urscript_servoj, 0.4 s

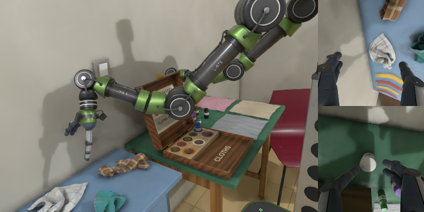R joints -23 40 52 40 -89 93, 621 87 849, -1 0 -100, 34 -94 0, 53, tips 0 -35 145, 12 34 147, -12 35 147. L joints 41 37 77 -30 -115 -47, 532 686 973, 33 34 -88, -94 6 -33, 126, tips 0 75 145, 12 -74 147, -12 -74 147. Torso joints 625. Base. Camera -220 948 1357, 69 -63 -34, -70 -71 -10
servoj([-0.4036, 0.6964, 0.8992, 0.6956, -1.5582, 1.6292]) # right
rq_move(148) # right
set_thumb([0.000, -0.035, 0.145]) # right
set_index([0.012, 0.034, 0.147]) # right
set_middle([-0.012, 0.035, 0.147]) # right
servoj([0.7144, 0.6431, 1.3487, -0.5277, -2.0031, -0.8127]) # left
rq_move(0) # left
set_thumb([0.000, 0.075, 0.145]) # left
set_index([0.012, -0.074, 0.147]) # left
set_middle([-0.012, -0.074, 0.147]) # left
set_torso([0.625])
set_base([0.000, 0.000, 0.0000])

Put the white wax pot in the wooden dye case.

servoj([-0.4159, 0.7205, 0.8036, 0.6992, -1.4943, 1.5917]) # right
set_thumb([0.000, -0.036, 0.145]) # right
set_index([0.012, 0.035, 0.147]) # right
